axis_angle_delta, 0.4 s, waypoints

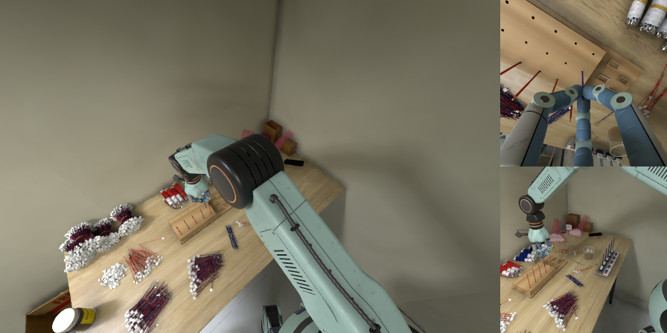R 464 391 114, 2 -4 -100, 62 -78 4, 0, tips 0 -8 147, 6 4 146, -6 4 146. Base. Camera 49 206 796, 65 -3 -76, -5 -100 0

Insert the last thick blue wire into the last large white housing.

position: 0.0 0.0 1.2; thumb: 0.0 0.6 -0.4; index: -0.7 -0.4 -0.5; middle: 0.8 -0.5 -0.6
base: 0.0 0.0 0.0
